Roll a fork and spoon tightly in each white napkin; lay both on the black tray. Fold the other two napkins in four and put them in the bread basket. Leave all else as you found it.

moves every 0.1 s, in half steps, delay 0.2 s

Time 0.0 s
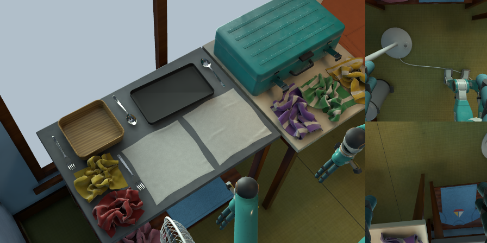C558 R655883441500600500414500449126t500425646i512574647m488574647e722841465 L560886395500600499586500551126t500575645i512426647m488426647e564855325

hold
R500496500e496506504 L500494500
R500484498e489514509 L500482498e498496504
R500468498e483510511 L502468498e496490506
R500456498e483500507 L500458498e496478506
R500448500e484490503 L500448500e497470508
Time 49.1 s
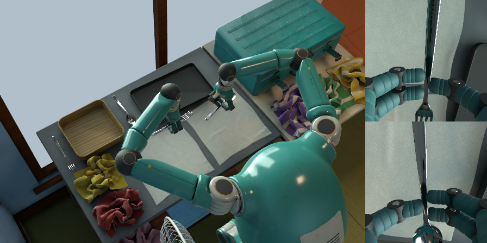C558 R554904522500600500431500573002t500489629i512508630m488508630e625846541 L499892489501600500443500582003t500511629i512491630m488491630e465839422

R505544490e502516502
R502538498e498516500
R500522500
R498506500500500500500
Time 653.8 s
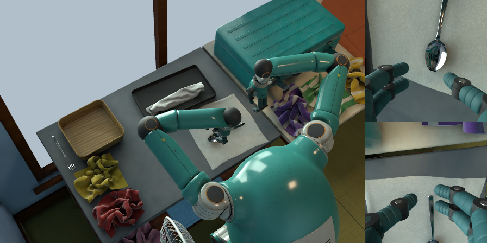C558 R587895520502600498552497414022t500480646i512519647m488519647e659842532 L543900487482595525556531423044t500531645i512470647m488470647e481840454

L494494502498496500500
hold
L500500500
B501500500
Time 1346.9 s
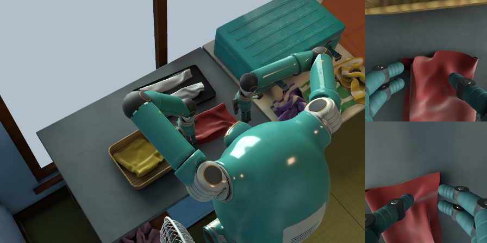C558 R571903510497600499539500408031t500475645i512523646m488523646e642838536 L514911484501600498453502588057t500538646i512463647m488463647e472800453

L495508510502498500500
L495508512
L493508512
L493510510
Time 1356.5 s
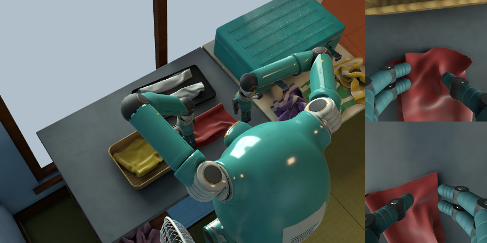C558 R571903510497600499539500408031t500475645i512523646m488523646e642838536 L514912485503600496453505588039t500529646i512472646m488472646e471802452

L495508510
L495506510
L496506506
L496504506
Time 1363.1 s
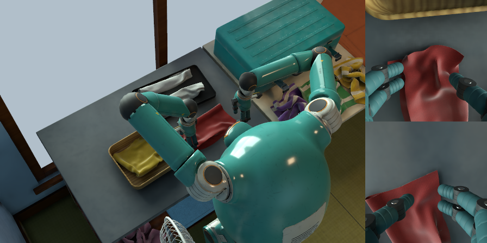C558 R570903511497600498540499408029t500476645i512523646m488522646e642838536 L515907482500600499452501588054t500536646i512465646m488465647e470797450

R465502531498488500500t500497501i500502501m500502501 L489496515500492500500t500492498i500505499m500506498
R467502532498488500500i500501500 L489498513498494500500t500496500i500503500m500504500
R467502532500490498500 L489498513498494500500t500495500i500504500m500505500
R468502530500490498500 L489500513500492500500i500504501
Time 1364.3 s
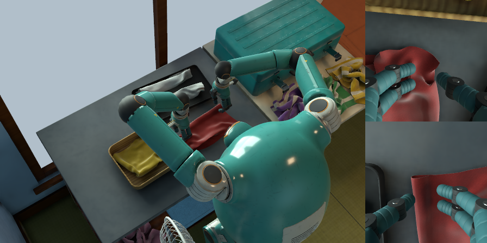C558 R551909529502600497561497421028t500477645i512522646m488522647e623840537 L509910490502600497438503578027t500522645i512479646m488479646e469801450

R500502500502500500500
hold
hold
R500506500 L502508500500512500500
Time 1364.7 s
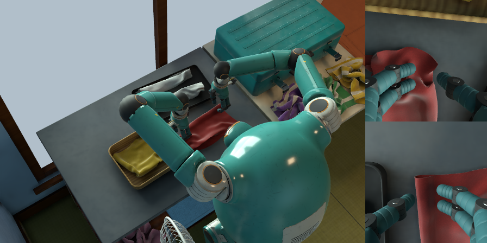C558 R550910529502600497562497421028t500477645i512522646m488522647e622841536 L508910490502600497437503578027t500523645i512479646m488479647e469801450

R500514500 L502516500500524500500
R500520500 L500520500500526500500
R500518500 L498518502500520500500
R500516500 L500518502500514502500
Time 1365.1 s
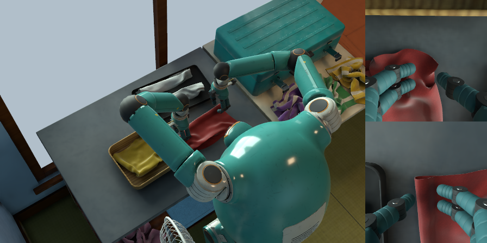C558 R550912529502600497561497421028t500477645i512522646m488522647e622842536 L508912490502600497446503584027t500523645i512479646m488479647e470803451

R500514500 L500516500500508502500
L500510498500504500500
hold
L500500500
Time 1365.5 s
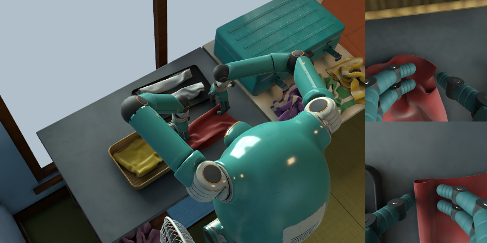C558 R550915529502600497561497421028t500477645i512522646m488522647e622843536 L508916490501600497454503589027t500523645i512479646m488479647e470805452

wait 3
R500502500 L500502500
R500506500 L500504500
R500508500 L500506500
R500508500 L500506500
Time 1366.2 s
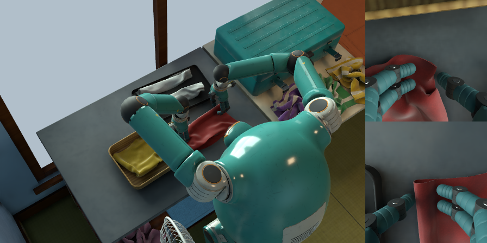C558 R550915529502600498561497421028t500477645i512522646m488522647e622844536 L508916490501600497454503589027t500523645i512479646m488479647e470806452

R500508500 L500506500
R500510500
Li500499501m500499501
hold
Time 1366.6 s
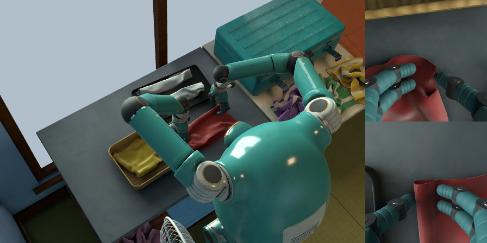C558 R550916529502600498561497421028t500477645i512522646m488522647e622844535 L508916490501600497454503589026t500523645i512479646m488479646e470806452

Ri500500501 Lt500501501i500498501m500498501
Rt500499501m500499500
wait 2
R500508500t500504501i500495501m500495500 Lt500496500i500504500m500504500
R500506500t500504500i500495500 Lt500495500
Rt500505500i500495500m500495500 L498504500m500505500
R502506498t500506500i500494500m500494500 L498502500t500495500i500504500m500504500
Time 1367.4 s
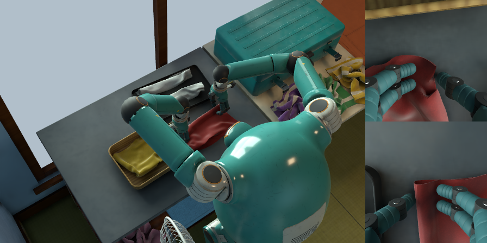C558 R550916529502600498561497421025t500478646i512521647m488520647e621844536 L508916490501600497454503589025t500522646i512480646m488480646e470806452

R502504498m500495500 Lt500495500i500504500m500504500
Rt500505500i500495500m500494500 Lt500495500m500504500
Rt500506500i500495500m500494500 Lt500495500i500504500m500504500
Rt500506500i500495500m500494500 L500504500t500495500i500504500m500504500
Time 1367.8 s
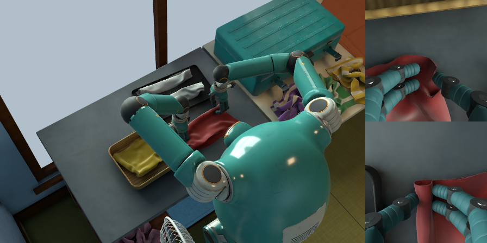C558 R550916529502600498561497421015t500483646i512515647m488514647e622844536 L508916490501600497454503589015t500516646i512484646m488484646e470806452

Rt500506500i500495500m500494500 Lt500495500m500504500
R502506498t500507499i500495500m500494499 Lt500495500i500504500m500505500
R502508498t500507499i500495500m500494499 Lt500495500i500504500
Rt500507499i500495500m500494500 Lt500494499i500504500m500505500
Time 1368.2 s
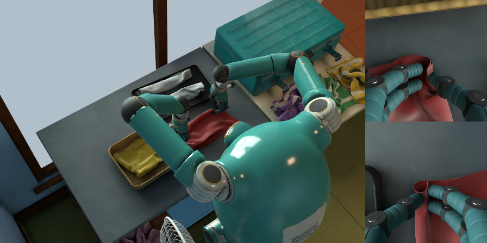C558 R550916529502600498561497421004t500488646i512510647m488508647e622844536 L508916490501600497454503589006t500512646i512488646m488488646e470806452

Rt500502499i500495500 Lt500494499i500504500m500505500
Ri500494500m500494499 L500506498t500494499i500505500m500505500
R502508498i500493499m500498498 Lt500499500i500505500m500505500
Rt500506498i500497499m500496498 L498506500i500505500m500501500
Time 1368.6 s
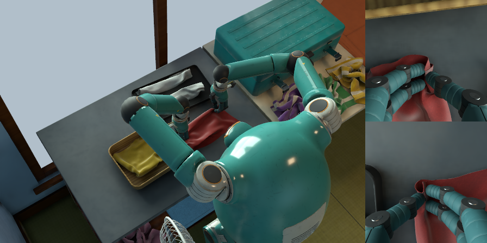C558 R550916529501600498562497421000t500489647i512507647m488505648e622844536 L508916490501600497454503589000t500508646i512491647m488492647e470806452

R500506502t500515494i500492496m500490495 L498506500t500499499i500506499
Rt500522489i500487492m500484492 L498504500i500506499
Rt500525487i500483491m500481491 Lt500492497i500505498m500506498
Lt500484493i500510495m500512495
Lt500477488i500515492m500517492
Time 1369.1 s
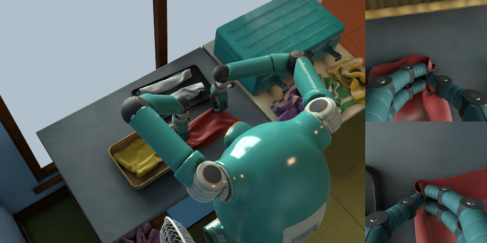C558 R550916529502600498561497421000t500489647i512506647m488505647e622844536 L509916490501600497454503589000t500509646i512494647m488493647e470806452

Rm500481490 Lt500478487i500517491m500515492
Lt500478487
R502506500
R502508500 L500506500
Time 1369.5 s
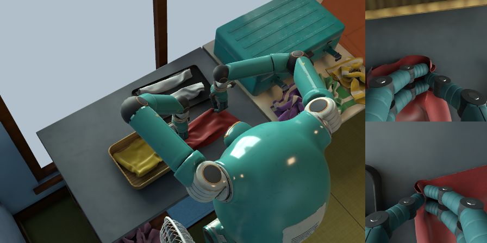C558 R550916529502600498562497421000t500490646i512505646m488505647e622844536 L508916490501600497454503589000t500507646i512495647m488497646e470806452

hold
hold
hold
hold
hold
R502506500
L500504500
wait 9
R506498498 L500496498
R510488495 L500486498
R512476495 L500474498500498500500t500479488
R513468493500502502500 L502468496
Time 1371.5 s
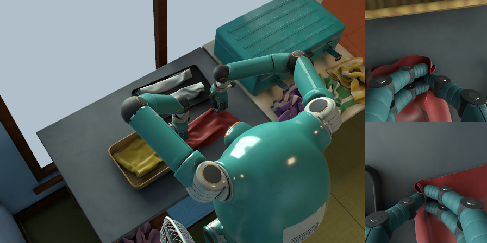C558 R551916529502600498562497421000t500490646i512505646m488505647e622844536 L508916490501600497454503589000t500506645i512494647m488500644e470806452

R515468491 L502466494500498500500
R515468489498502502500 L504468494500498500500
R515468489 L505468492
R515468487498504500500 L505468492500498498500
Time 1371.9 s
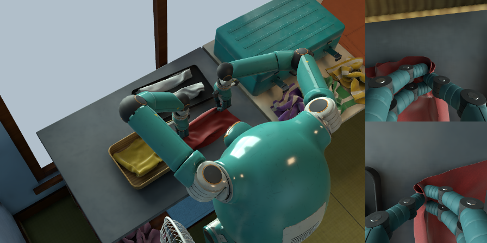C558 R553910528501600498561498421000t500490646i512505646m488505647e626841537 L509909490501600498453503588000t500505645i512494647m488501644e469801450

R515470485 L505468490
R515470485500504500500 L507470490500498500500
R515470487 L507470490
R515470485500502500500 L507470488500498500500
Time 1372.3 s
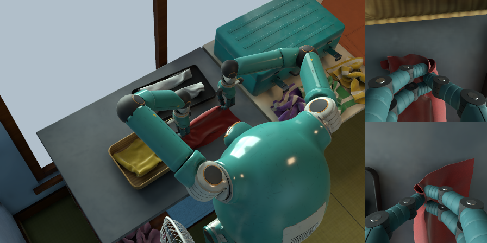C558 R556902525500600497559498419000t500490646i512505646m488505647e629837538 L510902488502600498452503588000t500505645i512494647m488501644e468797447

R515470485498504502500 L507470488
R513468483 L507470488500498500500
R515470485500502500500 L507468488500498500500e505472490
R515470485500502500500 L507470488500498500500m500509495e503472488
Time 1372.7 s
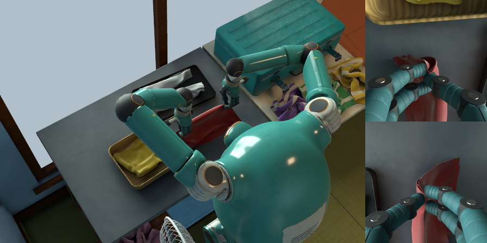C558 R560896522499600497557498418000t500490646i512505646m488505647e633834538 L511896486501600498451502587000t500505645i512494647m488501644e468792444

R515470483 L509470487
R513470483500504502500 L509470487500498500500
R513470483 L507470487
R515470483 L507470487
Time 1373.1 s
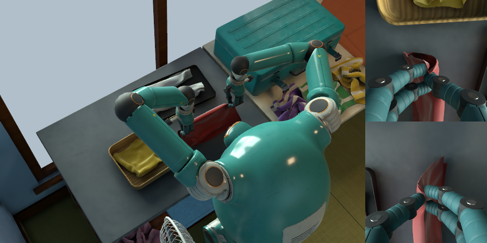C558 R563889518498600497556499417000t500490646i512505646m488505647e635831538 L513889483501600499450502586000t500505645i512494647m488501644e468786442

R515470483500502500500 L509470487500500502500
R513470483500504500500 L509472487
R513470483 L509472485502498500500
R513474483500502502500 L507474485
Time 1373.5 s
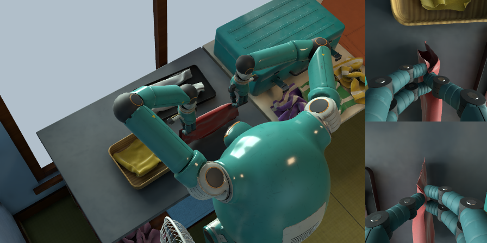C558 R566882515497600498554500416000t500490646i512505646m488505647e638827539 L514882480500600499449501586000t500505645i512494647m488501644e468782439

R511478485i500484492 L507478487
R509482489498502500500 L505484490
L502492496
hold
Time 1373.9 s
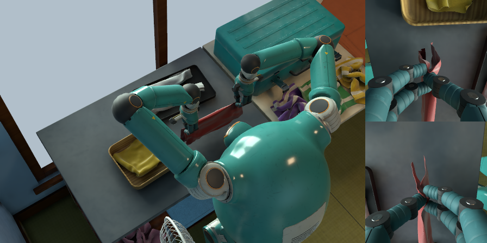C558 R568876511496600498553500415000t500492646i512505646m488504647e640824538 L516877477500600500448500586000t500505645i512494647m488501644e468778435

hold
L500500500
hold
hold
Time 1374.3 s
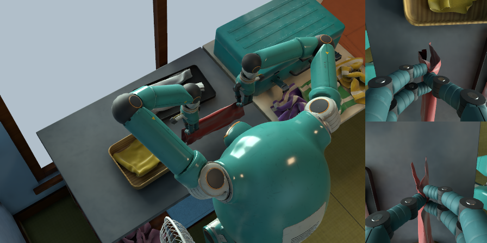C558 R569875510496600497552499415000t500492646i512505646m488504647e640823538 L516876477500600500448500586000t500505645i512494647m488501644e468778435

hold
hold
hold
hold
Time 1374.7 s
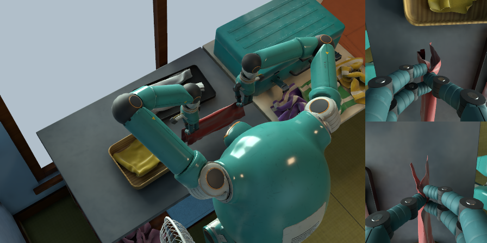C558 R569875510496600497552499415000t500492646i512505646m488504647e640823538 L516875477500600500448500586000t500505645i512494647m488501644e468778435

hold
hold
hold
hold
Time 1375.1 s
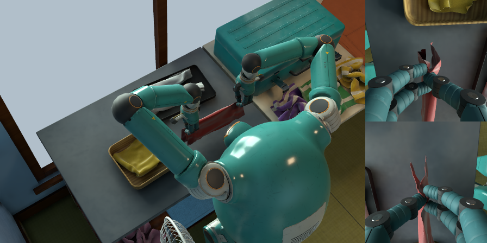C558 R569875510496600497552499415000t500492646i512505646m488504647e640823538 L516875477500600500448500586000t500505645i512494647m488501644e468778435

R502500500502500500500
R500500502
R495498508 L495498508
R491496513 L491498515
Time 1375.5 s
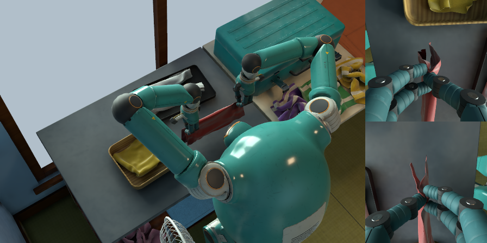C558 R569875510496600497552500415000t500492646i512505646m488504647e640823538 L516876477500600500448500586000t500505645i512494647m488501644e468778435

R486496521 L486498521
R482496529 L482498527
R480496531 L482498529
R480498529 L482498529
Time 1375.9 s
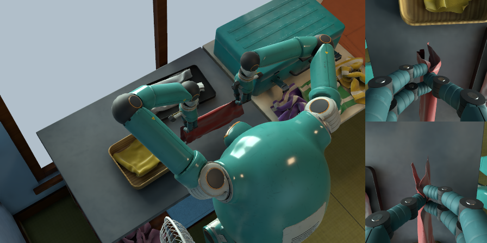C558 R567875513496600498552500415000t500492646i512505646m488504647e639823539 L515875480500600500448500586000t500505645i512494647m488501644e468778435

R482498529 L482498531
R482498531502502502500 L482498531500498502500e503502508
R482498531 L482500529e507500511
R482500531 L482500529
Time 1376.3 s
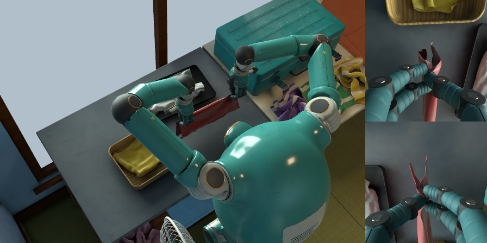C558 R563874519496600497552500415000t500492646i512505646m488504647e636823539 L511875486500600500448500586000t500505645i512494647m488501644e467780436

R482500531500500500500 L482500531
R482500531 L481500533502500500500
R482500531 L482500531
R482500531 L482500531
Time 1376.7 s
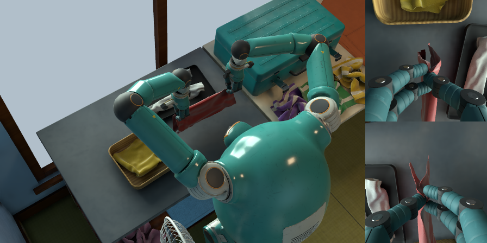C558 R559874526495600498552501414000t500492646i512505646m488504647e634823539 L507875492500600500448500585000t500505645i512494647m488501644e468781439

R482502531 L482502531
R482502529 L482504529
R484506527 L482506527
R484510525 L484510523
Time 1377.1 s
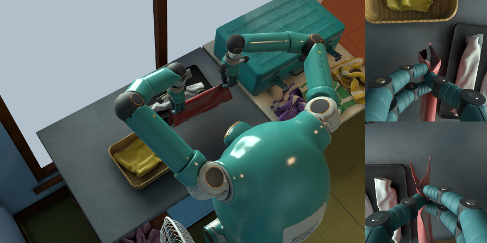C558 R555874533496600498552500414000t500492646i512505646m488504647e631824539 L503875499500600500448500585000t500505645i512494647m488501644e469784441

R489516517 L489514517
R493516512 L493514512
R498510506 L498508506
L498504502
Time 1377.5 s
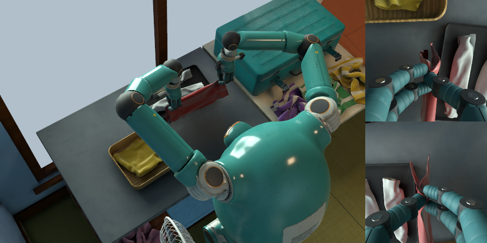C558 R552876538495600498552500414000t500492646i512505646m488504647e628825539 L500877504500600500448500585000t500505645i512494647m488501644e469787443

hold
L500500500
hold
hold
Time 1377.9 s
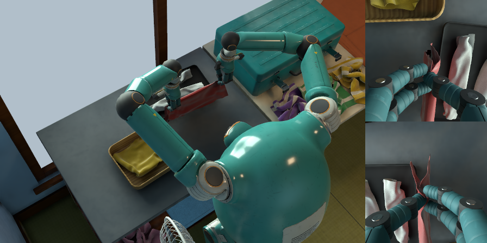C558 R551877538495600498552501414000t500492646i512505646m488504647e628826539 L499878505500600500448499585000t500505645i512494647m488501644e469788444

hold
hold
R500506498 L502508498
R502514496 L502514496498502500500
